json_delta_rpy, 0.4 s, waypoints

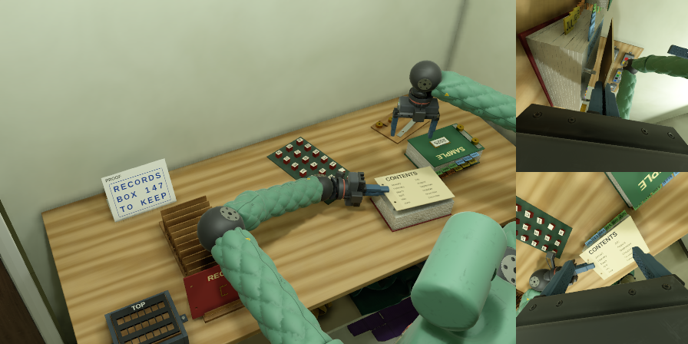R 550 -571 258, 0 0 -100, -75 -66 0, 102. L 532 -454 97, -69 -72 -5, -3 -5 100, 2. Base. Camera -101 680 1388, 52 -49 -70, -68 -73 -1

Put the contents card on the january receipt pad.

{"left": {"position": {"x": -2.3, "y": -3.1, "z": -1.3}, "rotation": {"roll": 0.1, "pitch": 0.4, "yaw": 0.0}, "grip": 0.00}, "base": {"forward": 0.1, "left": 0.1, "turn_left": 0.0}}
